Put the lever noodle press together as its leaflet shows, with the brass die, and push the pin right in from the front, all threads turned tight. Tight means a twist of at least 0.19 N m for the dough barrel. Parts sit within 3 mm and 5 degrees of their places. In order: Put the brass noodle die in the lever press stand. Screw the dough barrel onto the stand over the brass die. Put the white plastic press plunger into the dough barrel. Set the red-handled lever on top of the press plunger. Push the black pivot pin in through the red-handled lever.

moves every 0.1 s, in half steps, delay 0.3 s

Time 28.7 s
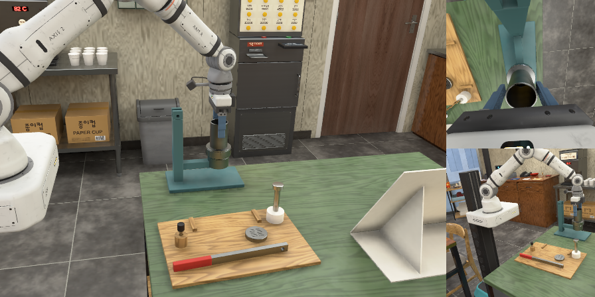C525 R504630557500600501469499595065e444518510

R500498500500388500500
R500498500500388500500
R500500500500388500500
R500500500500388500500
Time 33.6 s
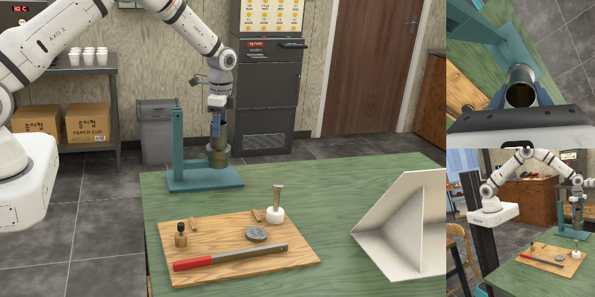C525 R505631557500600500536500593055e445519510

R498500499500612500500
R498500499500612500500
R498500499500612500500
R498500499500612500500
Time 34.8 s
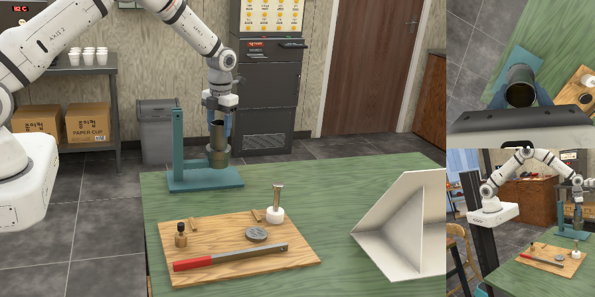C525 R504631557499600500574501433055e445519510

hold
R497498501500498500500
R498498499500466500500
R500500500500422500500
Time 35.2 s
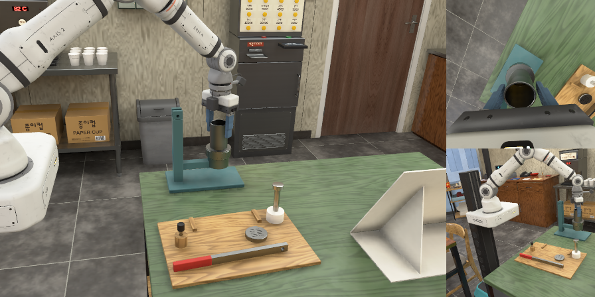C525 R505631557499600500575501434065e445519510

R500500500500394500500
R500500500500388500500
R500498500500388500500
R500500500500388500500
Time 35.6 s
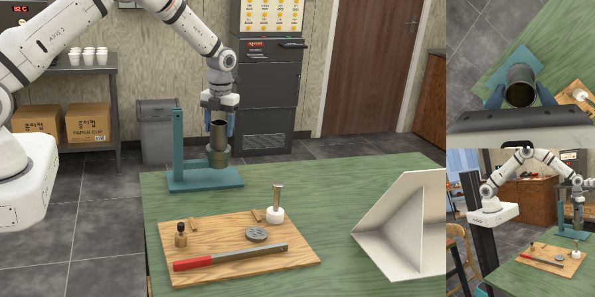C525 R504631557499600500593501463065e445519510

R500500500500388500500
R500500500500388500500
R500498500500388500500
R500498500500388500500
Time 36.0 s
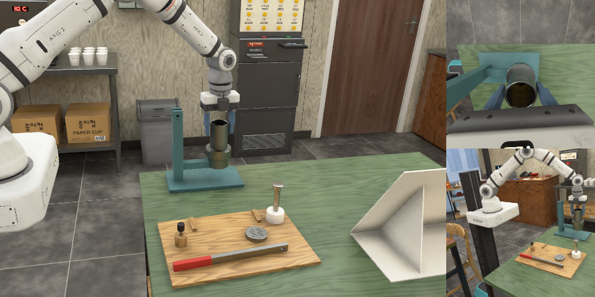C525 R505631557500600500592500539065e445519510

R498500499500386500500
R498500499500386500500
R500500500499388502500
R500498500499388502500
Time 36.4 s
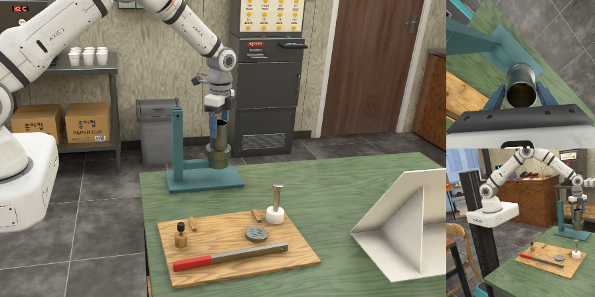C525 R505631557500600500537500593065e445519510

R500500500500388500500
R500500500500388500500
R500500500500388500500
R500500500500388500500
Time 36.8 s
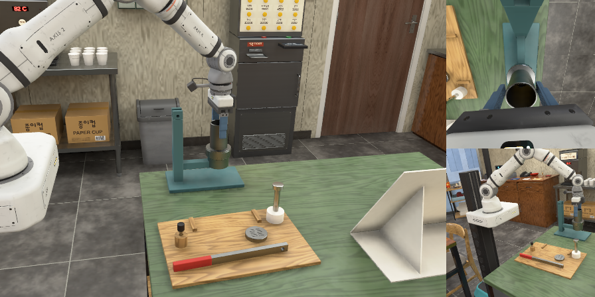C525 R504631557499600500460499592065e445519510

R498500499500388500500
R498498499500388500500
R500498500500386500500
R500500500500386500500
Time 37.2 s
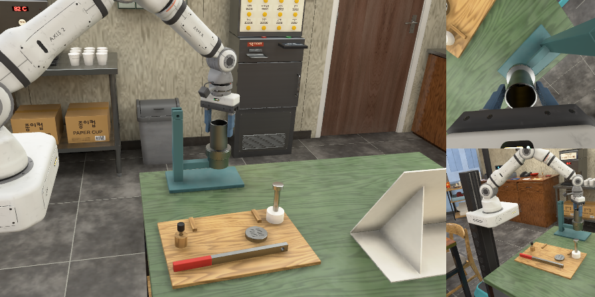C525 R505631557499600500407499537065e445519510

R500500500500388500500
R500500500500388500500
R500500500500388500500
R500500500500388500500
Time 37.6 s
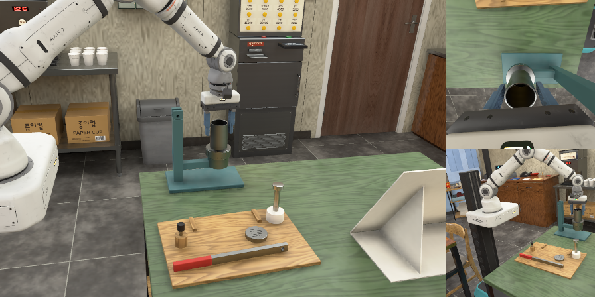C525 R504631557499600500408499460065e445519510

R500500500500388500500
R500498500500388500500
R498500499500388500500
R498500499500390500500
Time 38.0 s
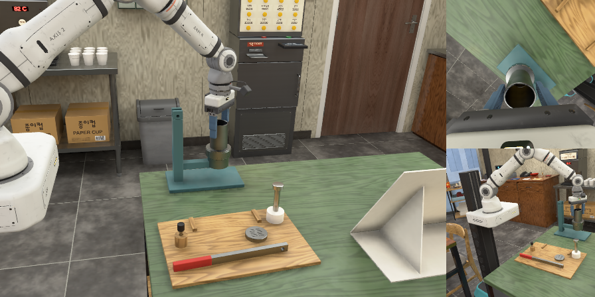C525 R505631557499600500463500407065e445519511

R500500500500422500500
R500498500500464500500
hold
hold
